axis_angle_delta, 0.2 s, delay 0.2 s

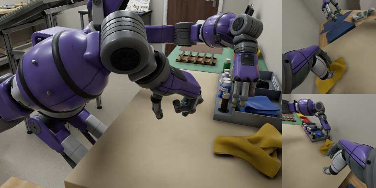R 465 -351 200, -12 28 -95, 81 58 7, 40, tips 15 19 125, 24 74 125, 6 74 125, -10 40 66. L 610 -117 134, 2 -3 -100, -13 99 -3, 27, tips 15 -25 124, 23 -68 125, 6 -68 125, -10 -40 66. Base. Camera 544 -778 455, -30 84 -45, 94 33 0

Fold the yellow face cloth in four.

right position: -0.1 -4.0 0.2; rotation: 0.73 0.35 -0.58 5.7; gripper: 4.1; thumb: 0.0 0.0 0.0; index: 0.0 0.0 0.0; middle: 0.0 0.1 0.0; ring: 0.0 0.0 0.0
left position: -1.7 -5.3 -4.0; rotation: 0.15 0.63 -0.76 1.9; gripper: 2.7; thumb: 0.0 0.0 0.0; index: 0.0 0.1 0.0; middle: 0.0 0.1 0.0; ring: 0.0 0.0 -0.1
base: 0.0 0.0 0.0
